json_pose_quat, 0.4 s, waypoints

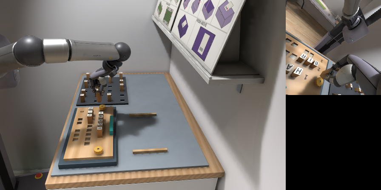R 459 -233 128, 0 0 -100, -86 51 0, 6, tips 13 25 104, 13 50 106, 6 38 53, -9 36 47. Base. Camera 389 -1061 552, 26 84 -47, 96 -28 3
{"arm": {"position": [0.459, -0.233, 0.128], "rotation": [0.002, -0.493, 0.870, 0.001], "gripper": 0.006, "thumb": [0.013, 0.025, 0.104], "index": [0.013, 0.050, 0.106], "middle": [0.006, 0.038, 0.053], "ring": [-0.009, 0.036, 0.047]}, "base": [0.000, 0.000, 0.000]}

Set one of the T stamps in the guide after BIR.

{"arm": {"position": [0.409, -0.331, 0.122], "rotation": [0.002, -0.639, 0.769, 0.000], "gripper": 0.000, "thumb": [0.014, 0.040, 0.099], "index": [0.015, 0.034, 0.100]}}
